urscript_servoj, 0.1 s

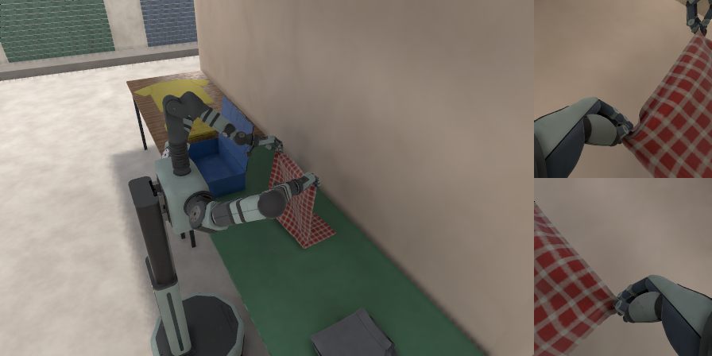R joints 141 44 33 127 6 48 -49, 573 -153 415, 66 14 -73, 72 16 68, 0, tips 17 44 101, 19 50 106, 3 42 103, -10 40 102. L joints 144 46 22 123 -14 31 -63, 572 154 413, 62 -28 -74, -67 30 -68, 0, tips 10 -45 101, 17 -45 105, 2 -48 105, -11 -41 102. Torso joints 839. Base. Camera -157 -1123 1330, 37 71 -59, 89 -45 2
servoj([2.4548, 0.7733, 0.5819, 2.2084, 0.1004, 0.8296, -0.8634]) # right
rq_move(255) # right
set_thumb([0.017, 0.044, 0.101]) # right
set_index([0.019, 0.050, 0.106]) # right
set_middle([0.003, 0.042, 0.103]) # right
set_ring([-0.010, 0.040, 0.102]) # right
servoj([2.5080, 0.8087, 0.3820, 2.1459, -0.2448, 0.5357, -1.1054]) # left
rq_move(255) # left
set_thumb([0.010, -0.045, 0.101]) # left
set_index([0.017, -0.045, 0.105]) # left
set_middle([0.002, -0.048, 0.105]) # left
set_ring([-0.011, -0.041, 0.102]) # left
set_torso([0.839])
set_base([0.000, 0.000, 0.0000])

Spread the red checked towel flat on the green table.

servoj([2.4718, 0.7643, 0.5748, 2.2161, 0.1789, 0.7623, -0.7975]) # right
set_thumb([0.016, 0.062, 0.090]) # right
set_index([0.017, 0.029, 0.097]) # right
set_middle([0.003, 0.039, 0.101]) # right
servoj([2.5339, 0.7964, 0.3605, 2.1547, -0.1832, 0.4762, -1.0646]) # left
set_thumb([0.016, -0.062, 0.091]) # left
set_index([0.017, -0.029, 0.097]) # left
set_middle([0.004, -0.040, 0.101]) # left
